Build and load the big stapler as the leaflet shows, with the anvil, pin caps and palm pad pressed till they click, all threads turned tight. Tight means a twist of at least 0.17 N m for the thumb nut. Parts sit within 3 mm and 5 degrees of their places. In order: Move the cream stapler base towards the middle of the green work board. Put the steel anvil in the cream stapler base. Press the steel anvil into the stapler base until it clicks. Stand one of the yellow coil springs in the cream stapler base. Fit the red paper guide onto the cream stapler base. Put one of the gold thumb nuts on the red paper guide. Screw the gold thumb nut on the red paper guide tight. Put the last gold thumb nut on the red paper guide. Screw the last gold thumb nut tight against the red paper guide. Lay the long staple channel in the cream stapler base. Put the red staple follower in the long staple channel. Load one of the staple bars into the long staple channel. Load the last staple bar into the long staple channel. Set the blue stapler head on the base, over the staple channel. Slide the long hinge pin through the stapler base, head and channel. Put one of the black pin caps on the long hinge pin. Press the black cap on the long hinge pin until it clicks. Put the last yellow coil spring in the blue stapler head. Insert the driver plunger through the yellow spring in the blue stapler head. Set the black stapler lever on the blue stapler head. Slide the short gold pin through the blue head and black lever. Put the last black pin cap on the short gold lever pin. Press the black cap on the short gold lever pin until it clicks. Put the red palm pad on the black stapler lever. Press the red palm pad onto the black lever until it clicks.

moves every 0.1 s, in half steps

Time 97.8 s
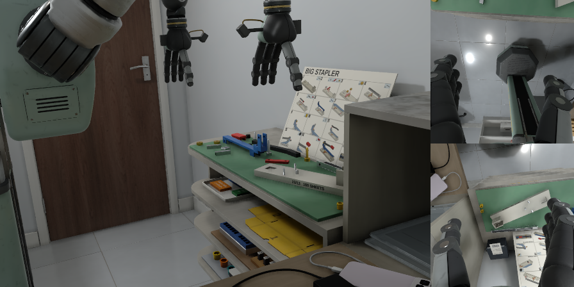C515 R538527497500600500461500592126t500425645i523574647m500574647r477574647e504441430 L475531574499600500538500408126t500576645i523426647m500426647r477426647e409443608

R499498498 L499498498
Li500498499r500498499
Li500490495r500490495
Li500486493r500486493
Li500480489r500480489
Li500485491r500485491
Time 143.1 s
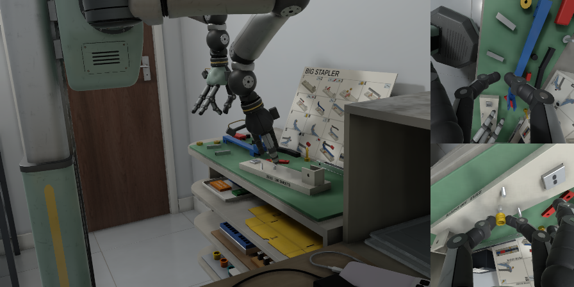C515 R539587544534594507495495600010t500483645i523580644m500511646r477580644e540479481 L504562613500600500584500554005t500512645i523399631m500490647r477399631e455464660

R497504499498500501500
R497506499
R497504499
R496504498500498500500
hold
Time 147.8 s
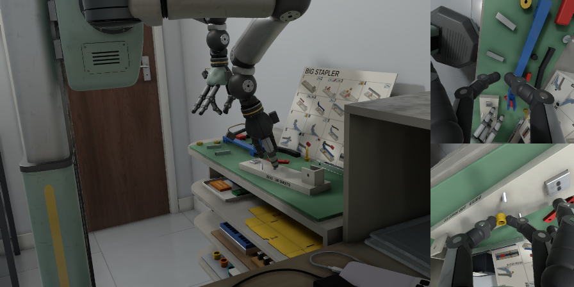C515 R538590544533594506494496600010t500484645i523580644m500511646r477580644e539482482 L504562613500600500584500554005t500512645i523399631m500490647r477399631e455464660

hold
R498494497
R498490497
R499488498
R499490498
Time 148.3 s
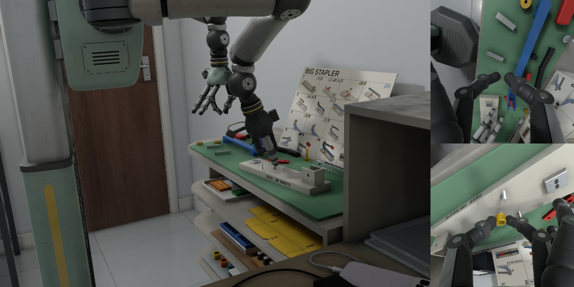C515 R538588544533594506494496600010t500484645i523580644m500511646r477580644e539481482 L504562613500600500584500554005t500512645i523399631m500490647r477399631e455464660

hold
R499496498
hold
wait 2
R497500499502502499500
R497502499
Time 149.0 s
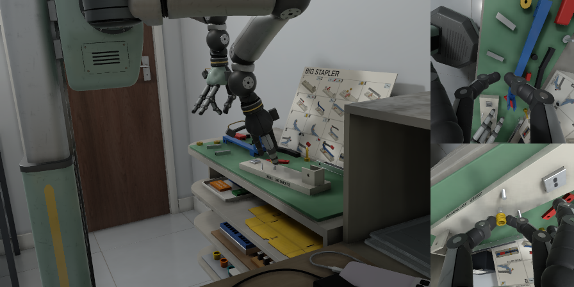C515 R538588544533594506494495600010t500484645i523580644m500511646r477580644e540481482 L504562613500600500584500554005t500512645i523399631m500490647r477399631e455464660

R496504498
R499504498
R499504498
R499504498
R498504497
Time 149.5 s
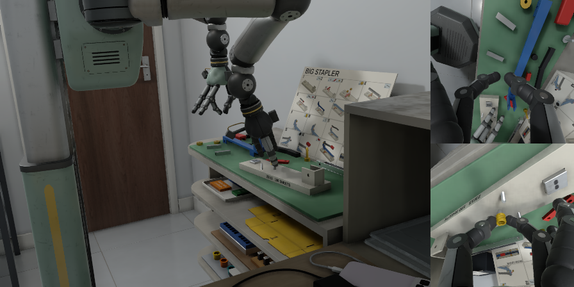C515 R538589544534594506495495600010t500484645i523580644m500511646r477580644e539482482 L504562613500600500584500554005t500512645i523399631m500490647r477399631e455464660

R498504497
R499504498
R499504498
R499498498
hold
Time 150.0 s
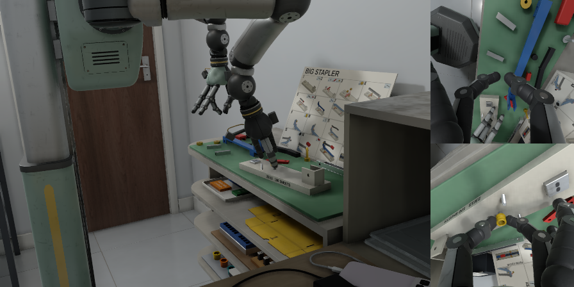C515 R538590544534594506495495600010t500484644i523580644m500512646r477580644e539482482 L504562612500600500584500554005t500512645i523399631m500490647r477399631e455464660

hold
hold
hold
hold
R499494498
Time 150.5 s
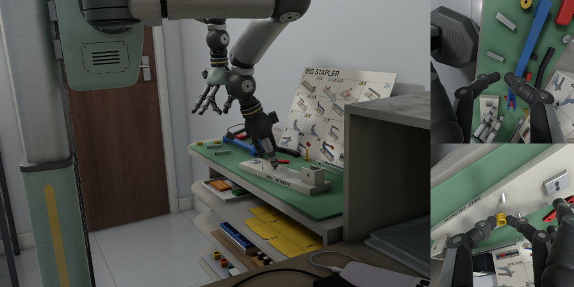C515 R538590544534594506495495600010t500484644i523580644m500512646r477580644e539482482 L504562612500600500584500554005t500512645i523399631m500490647r477399631e455464660

R499490498
R498488497
R498490497
hold
R499496498
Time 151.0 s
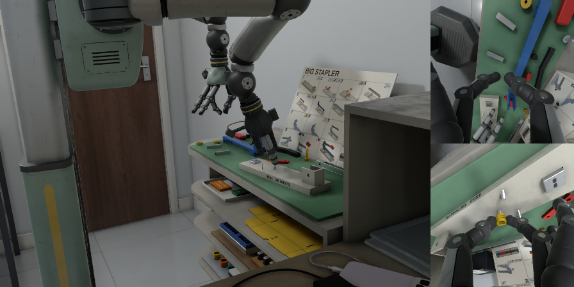C515 R538588544534594506495495600010t500484644i523580644m500512646r477580644e540481482 L504562613500600500584500554005t500512645i523399631m500490647r477399631e455464660

hold
Rt500505499m500490497
hold
R499500498500498500500
R501502497
R499504496
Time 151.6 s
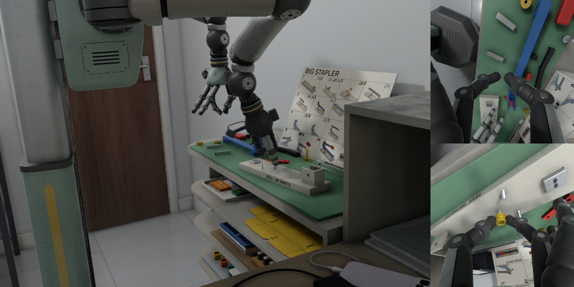C515 R538588544533594507494495600010t500483645i523580644m500511647r477580644e540481482 L504562613500600500584500554005t500512645i523399631m500490647r477399631e455464660

R498504497
R499504498
R499504498
R498504497
R498504497
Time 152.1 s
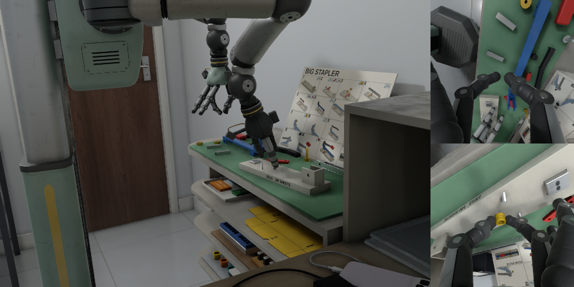C515 R538589544533594507494495600010t500483645i523580644m500511647r477580644e539482482 L504562613500600500584500554005t500512645i523399631m500490647r477399631e455464660

R499504498
R499506498
R499498498
hold
R501498497
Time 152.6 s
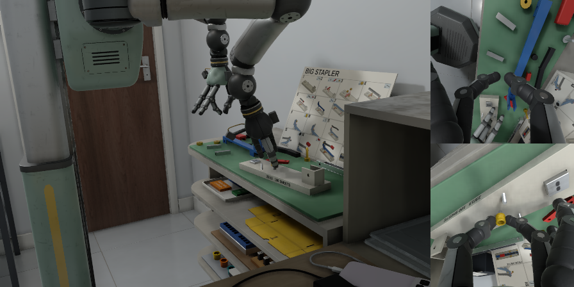C515 R538590544533594507494495600010t500483645i523580644m500511647r477580644e539483482 L504562613500600500584500554005t500512645i523399631m500490647r477399631e455464660

hold
hold
hold
R499494498
R499490498
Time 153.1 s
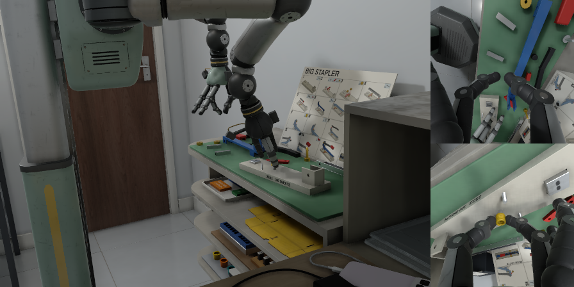C515 R538589544533594507494495600010t500483645i523580644m500511647r477580644e539482481 L504562612500600500584500554005t500512645i523399631m500490647r477399631e455464660

R499488498
R499490498
hold
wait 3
R499500498
R499502498
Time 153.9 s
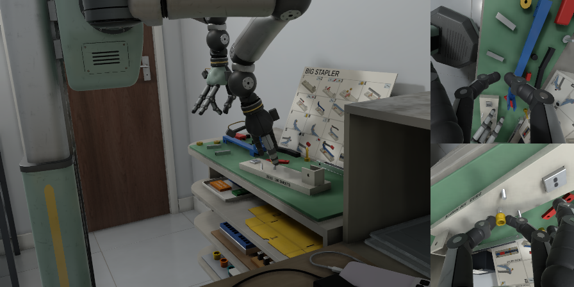C515 R539588544533594507494495600010t500483645i523580644m500511647r477580644e540481481 L504562613500600500584500554005t500512645i523399631m500490647r477399631e455464660

hold
R499500498
R499502498
hold
R499504498
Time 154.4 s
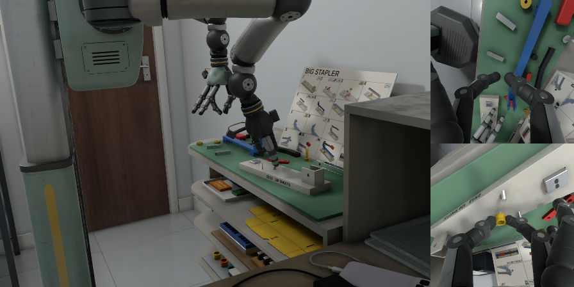C515 R539589544533594507494495600010t500483645i523580644m500511647r477580644e540482481 L504562613500600500584500554005t500512645i523399631m500490647r477399631e455464660

R499504498
R498504497
R498502497
R499502498
R499504498
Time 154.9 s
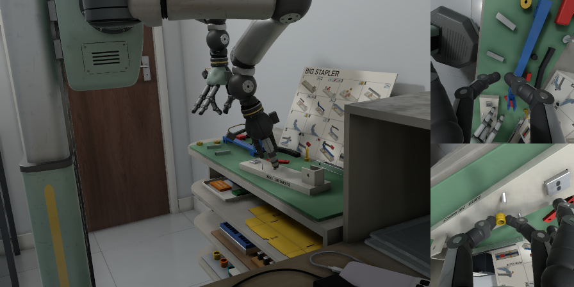C515 R539590544533594507494495600010t500483645i523580644m500511647r477580644e539483482 L504562613500600500584500554005t500512645i523399631m500490647r477399631e455464660

R499504498
R499504498
R498504497
R498504497
R498504497
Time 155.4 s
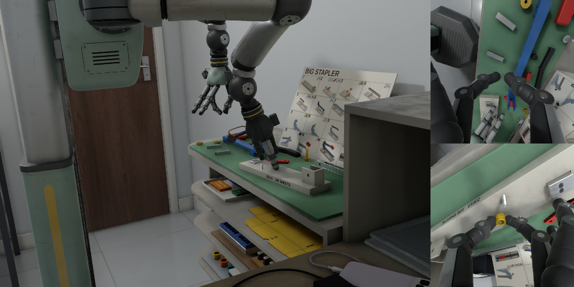C515 R539591544534594507494495600010t500483645i523580644m500511647r477580644e539484482 L504562613500600500584500554005t500512645i523399631m500490647r477399631e455464660

hold
R499498498
Rt500506498m500490496
hold
hold
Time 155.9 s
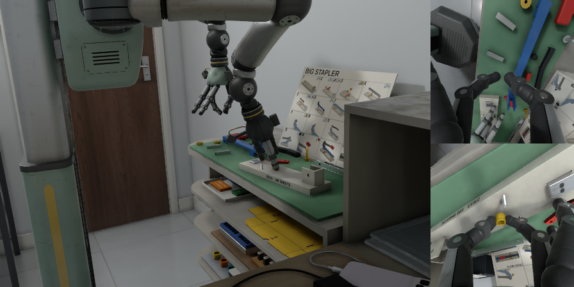C515 R539592544533594507494495600010t500483645i523580644m500511647r477580644e539484482 L504562613500600500584500554005t500512645i523399631m500490647r477399631e455464660

hold
hold
R496498498m500491496 Lt500501500m500499500
Rt500502499m500496498 L499496496t500504500m500496500
Rt500499500m500501500 L507488488502492499500t500508500m500492500
L519482478503484498500t500510500m500490500
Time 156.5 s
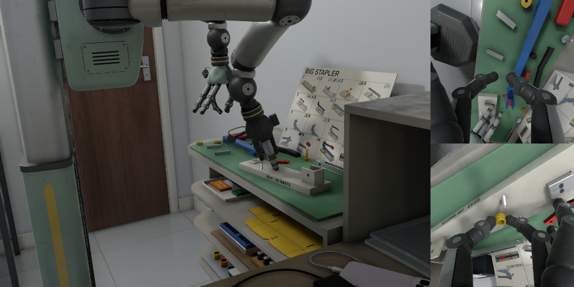C515 R539591544534594507494495600013t500482645i523580644m500512647r477580644e539484482 L506561611501600501582499558014t500517645i523399631m500485646r477399631e456464660

Rt500499500 L535486462505472497500t500512500m500489500e553482472
Rt500499500m500501500 L546494450505458497500t500512500m500488500e574470453
R501500497t500498500m500502500 L552496444507446496500t500512500m500488500e581474444
R499496496t500495500i500504498m500506500r500504498 L552496444509438492500t500513500m500488500e580488440
R497478492t500494500i500512493m500507500r500513493 L548498446508434490500t500513500m500488500e572482438
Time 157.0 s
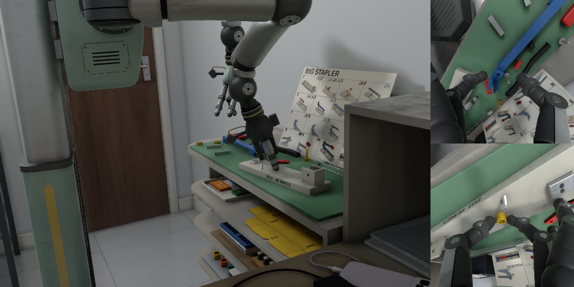C515 R538591543533594507494495600019t500479645i523582643m500516647r477582643e539484482 L519560598504600508547491588048t500533645i523399631m500468647r477399631e475458648

R496462483498498501500t500496500i500514492r500517490 L548498449507434488500t500513500m500488500e567478431
R497456452496492505500t500499500i500513492r500515490 L546498450507434486500t500513500m500488500e561490436
R500458421492484510500t500502500i500510493r500511492 L543500450506434484500t500512500m500489500e556488432
R503458397490478514500i500509493 L543502452506434484500e552488427
R506456386489472517500r500504497 L544506454505434482500e549500429
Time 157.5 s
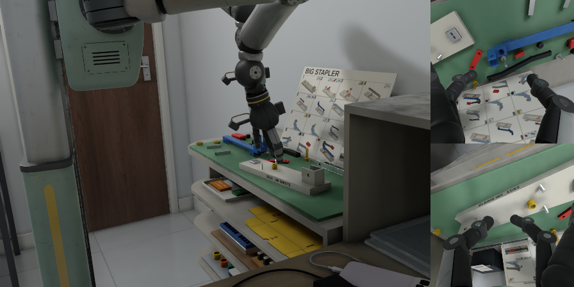C515 R539580525525597505481500598025t500478645i523600632m500520647r477601630e541474465 L532561586508598518486483598079t500549645i523399631m500452647r477399631e491454629

R506456386489470519500 L538514456504434481500e544520440
R503454385487468521500r500501499 L537522458503434479500e543518431
R502456388490468521500i500501499 L534532465503436479500e539514428
R505456389492470520500 L529540468502436477500e537530432
R505460398494476516500 L523552473501436476500e533552445
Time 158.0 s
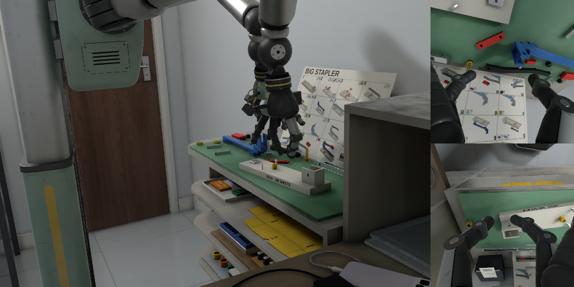C515 R540568495506600502453501588024t500478645i523602629m500520647r477601630e532465431 L542569576513595528430489571081t500550645i523399631m500452647r477399631e502458611

R502466412494480513500 L520564480501438476500e529564450
R500476438497486509500 L512568489500448478500e521560462
R500482460498492504500 L502566496499460481500
R499490481 L496560505499476488500
R499496498498500501500 L494556513500490493500t500505500
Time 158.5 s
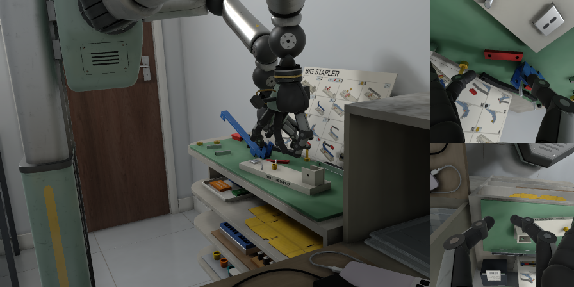C515 R541563481500600501445500584024t500478645i523602629m500520647r477601630e523463416 L544584573514593535408499540079t500549645i523399631m500452647r477399631e508474601

L499526510
Lt500501500
R496498498 L496496498
hold
hold
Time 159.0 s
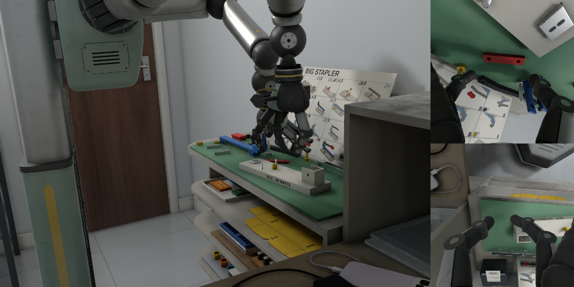C515 R541563481500600500445500584024t500478645i523602629m500520647r477601630e523463416 L545588574516592534408502539082t500551645i523399631m500452647r477399631e508476601

hold
L498498504
hold
hold
L497500499
L496508501
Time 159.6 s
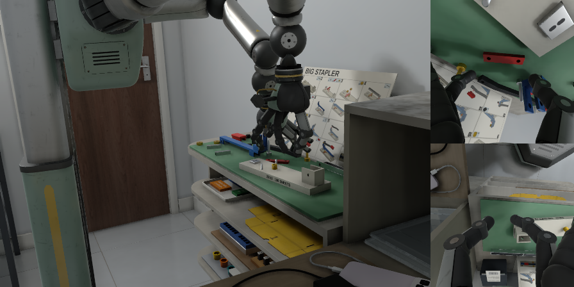C515 R541563482500600500445500584024t500478645i523602629m500520647r477601630e523463416 L545588574516592534408502539082t500551645i523399631m500452647r477399631e508476601

L496520501498502501500
L496530501
L497534502
L498528501
L497520499
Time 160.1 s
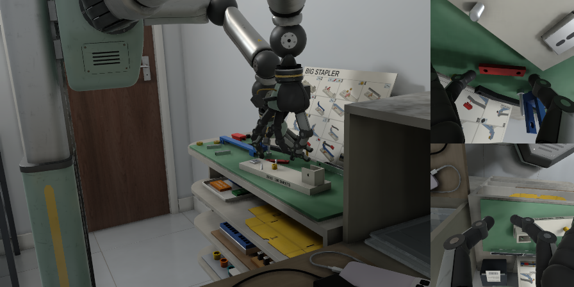C515 R541563482500600500445500584024t500478645i523602629m500520647r477601630e523463416 L544595574516593534408501540082t500551645i523399631m500452647r477399631e508481600

L497510499
hold
hold
Lt500498500i500498498m500502500r500498498
L497502499500500500500t500494500m500505500
L496502498t500491500m500508500
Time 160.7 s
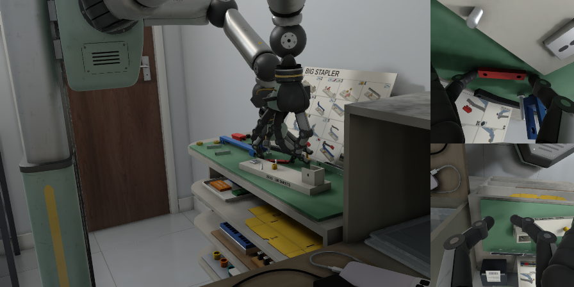C515 R541563482500600500445500584024t500478645i523602629m500520647r477601630e523463416 L544596574515593534408501540081t500551645i523399631m500452647r477399631e508482599

Lt500489500i500498498m500505500r500498498
Lm500505500
Lt500497500m500505500
Lt500497500m500505500
L498502501t500499500i500498498m500504500r500498498
Lt500496500i500501501m500507500r500501501
Li500504503r500504503
Lt500494500i500505504m500508499r500505504
Li500504503r500504503
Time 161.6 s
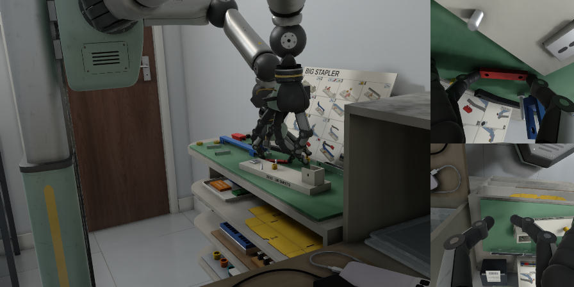C515 R541563481500600500445500584024t500478645i523602629m500520647r477601630e523463416 L544596573515593534408501540069t500547645i523404635m500460646r477404635e508482599

Li500505504r500505504
L499502498499504498500t500494500i500505503r500505503
L501502497499508498500
L504502495499512498500
L504502492499516498500t500493500i500504502m500506500r500504502
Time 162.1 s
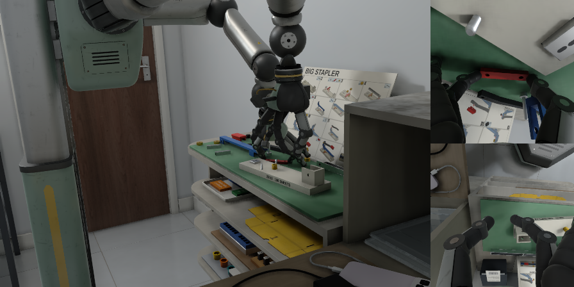C515 R541563482500600500445500584024t500478645i523602629m500520647r477601630e523463416 L545596573517593533411500546069t500547645i523410639m500460646r477410639e508482599

L508502490499520498500i500506503r500506503e501494494
L509502489499522498500e502490492
L508502487499522498500e501492502
L507502488499522498500e498508511
L507502488500524500500e497516517
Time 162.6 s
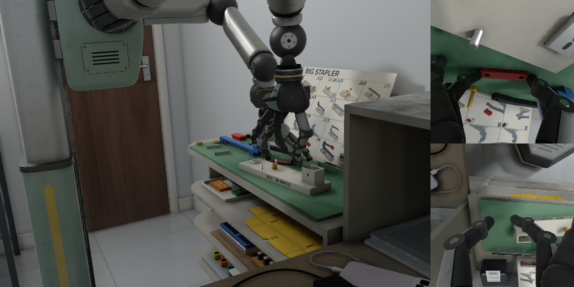C515 R541563481500600500445500584024t500478645i523602629m500520647r477601630e523463416 L547596570524593529422501562069t500547645i523415641m500461646r477416641e508481599

L508502490500524500500
L507502488498524501500
L508502487498524501500
L508502487500522500500
L507502488500522500500
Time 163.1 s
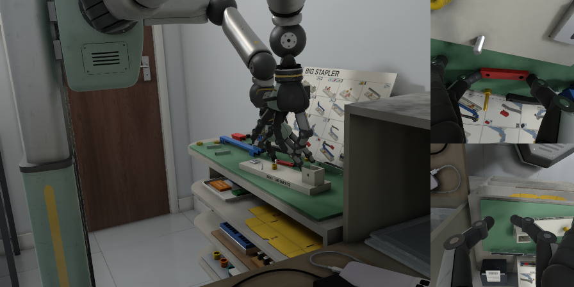C515 R541563482500600500445500584024t500478645i523602629m500520647r477601630e523463416 L550596567528593524434500575069t500547645i523416642m500461646r477416641e508481601

L505502489500522500500
L503502491500518500500e498510511
L502502492500514500500e498512511
L501502494500510500500e497516509
L501502497500506500500e499510506
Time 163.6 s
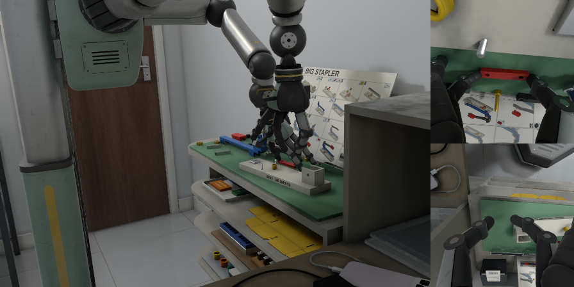C515 R541563482500600500445500584024t500478645i523602629m500520647r477601630e523463416 L551596565532593520446501584069t500547645i523416642m500460647r477416641e507482603

hold
hold
hold
L498498501500500500500
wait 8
L497500499t500497500m500503500
L497502499500502500500t500501500m500499500
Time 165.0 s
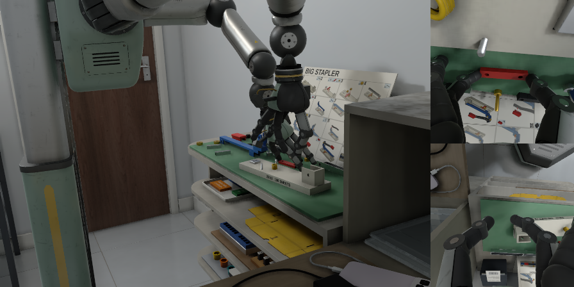C515 R541563482500600500445500584024t500478645i523602629m500520647r477601630e523463416 L552596565532593520446501584069t500546645i523416642m500460647r477416641e507482604

hold
Lt500501500
Lt500501500m500499500
Lt500502500
Lt500506500i500498499m500494500r500498499
L496500501t500509500i500491495m500491500r500491494
L497484502t500509500i500483489m500493500r500486491
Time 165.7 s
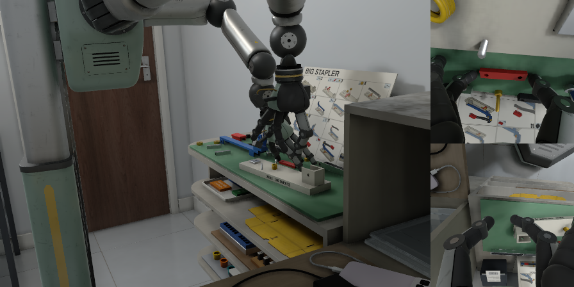C515 R541563482500600500445500584024t500478645i523602629m500520647r477601630e523463416 L551596564532593519447501585083t500552645i523411639m500452647r477411639e507482604

L498468501498500504500t500508500i500483488r500487491
L501458504489498517500t500501500r500490493
L502460506479498530500t500497500i500496496
L504466507476500535500t500495500
L506474506476500535500i500499500r500499499
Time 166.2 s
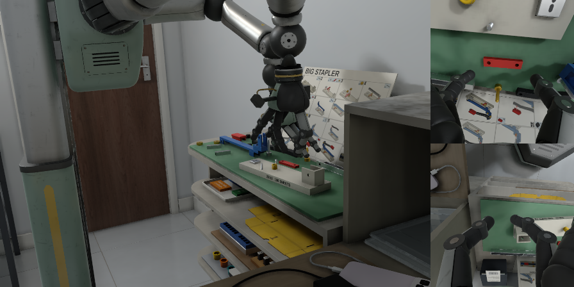C515 R541563482500600500445500584024t500478645i523602629m500520647r477601630e523463416 L552587565511599505446501584085t500553645i523398629m500450647r477398630e505477610

L502490503483500525500
L499506503490500514500
hold
L498502501
hold
hold
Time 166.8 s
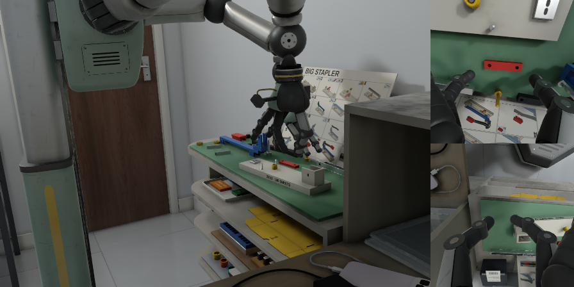C515 R541563482500600500445500584024t500478645i523602629m500520647r477601630e523463416 L552588565501600499446502584084t500552645i523398629m500450647r477398629e505479611

hold
hold
L497508502
L497520502e506510491
L497530502
L497532502
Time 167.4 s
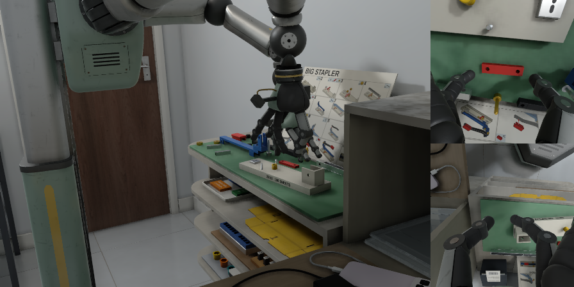C515 R541563482500600500445500584024t500478645i523602629m500520647r477601630e523463416 L552593565501600499446502584084t500552645i523398629m500450647r477398629e505480610

L496528501500502500500
L498522501
hold
L497502502
hold
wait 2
